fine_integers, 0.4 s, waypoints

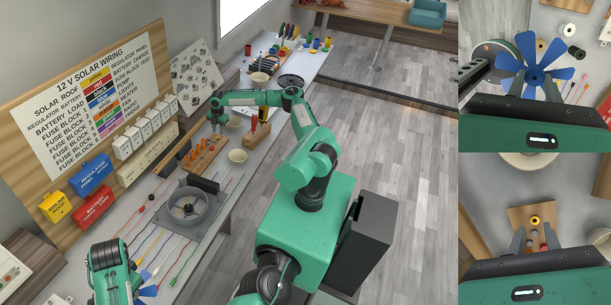R 652 -514 74, 0 0 -100, -100 0 0, 34. L 415 410 272, -1 0 -100, 100 0 -1, 36. Base. Camera 14 584 1160, 33 -63 -70, -88 -47 1
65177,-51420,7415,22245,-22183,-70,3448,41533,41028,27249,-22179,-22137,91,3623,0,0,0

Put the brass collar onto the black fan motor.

65151,-51371,2972,22269,-22160,-42,3448,41507,41039,27270,-22152,-22169,101,2625,3,0,3
